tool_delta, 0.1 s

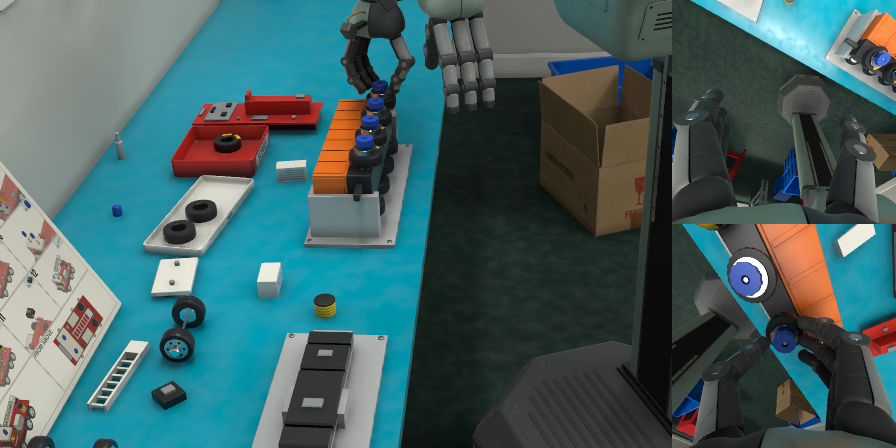R 30 650 1658, 0 100 0, -86 0 51, 33, tips 0 -26 145, 23 24 146, 0 24 147, -23 24 147. L 111 489 1248, 0 100 0, -24 0 97, 126, tips 0 76 145, 23 -74 147, 0 -74 147, -23 -74 147. Base. Camera 808, -3 49 87, 100 7 0

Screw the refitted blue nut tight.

R494499499500500500498t500502500i500499500m500498500r500498500 L500500500500500500500 B500500500
